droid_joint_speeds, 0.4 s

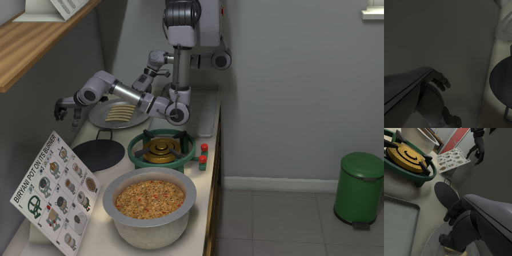R joints -25 -1 122 32 -71 -68, 302 -176 127, 16 -2 -99, 49 87 6, 28, tips 15 26 124, 22 69 125, 5 68 125, -11 40 66, -27 37 59. L joints -2 7 119 19 -65 -37, 504 269 269, 37 15 -92, -78 58 -22, 67, tips 15 -6 124, 24 -87 126, 5 -88 125, -11 -40 67, -27 -37 60. Torso joints 587. Base. Camera -160 1731 1122, 10 -86 -51, -99 -10 -4

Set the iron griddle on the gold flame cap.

[0.73, 0.00, -0.77, 0.37, -0.35, -0.38, 0.71, 0.000, 0.000, 0.000, 0.000, 0.000, 0.000, 0.000, 0.000, 0.000, 0.000, 0.000, 0.000, 0.000, 0.000, 0.000, 0.44, -0.32, -0.89, -0.10, -0.61, -1.02, 0.64, 0.000, -0.032, 0.000, -0.003, 0.033, 0.000, 0.000, 0.037, 0.000, 0.000, 0.000, 0.000, 0.000, 0.000, 0.000, 0.000, 0.000, 0.000, 0.000]
